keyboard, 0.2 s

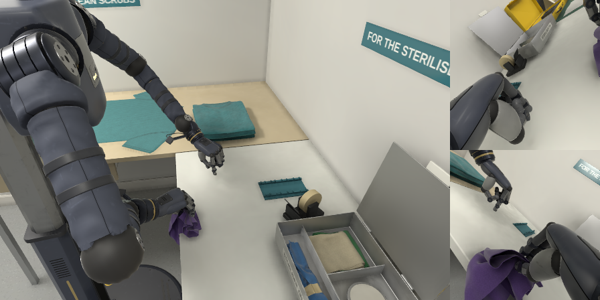R -132 685 683, 39 86 32, 67 -51 54, 1, tips 15 34 125, 22 51 126, 4 50 126, -13 47 122, -28 49 109. L -48 702 896, 26 94 -22, -72 34 61, 0, tips 21 -45 81, 17 -48 125, 6 -44 74, -10 -40 67, -22 -39 60. Base. Camera 1611, -1 56 83, 100 1 0

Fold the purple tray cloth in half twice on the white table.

R> a4 f3 s1 e2 x1
